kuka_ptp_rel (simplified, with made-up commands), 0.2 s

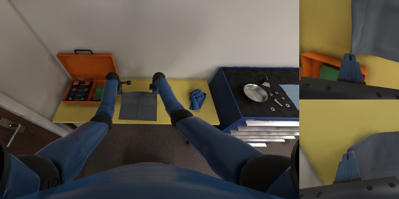R joints -16 38 48 2 -72 -74, 672 -36 97, 22 10 -97, -98 1 -22, 2. L joints 1 33 57 1 -77 88, 672 227 97, 22 -1 -98, -98 1 -22, 3. Torso joints 774. Base. Head 0 57. Camera 100 0 887, 54 0 -84, 0 -100 0

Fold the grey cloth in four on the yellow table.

R: PTP_REL {A1 -0.17, A2 -0.58, A3 1.18, A4 -0.22, A5 -0.90, A6 0.24}
R: GRIP(0.0)
L: PTP_REL {A1 0.06, A2 -0.55, A3 1.02, A4 0.01, A5 -0.46, A6 -0.05}
L: GRIP(5.5)
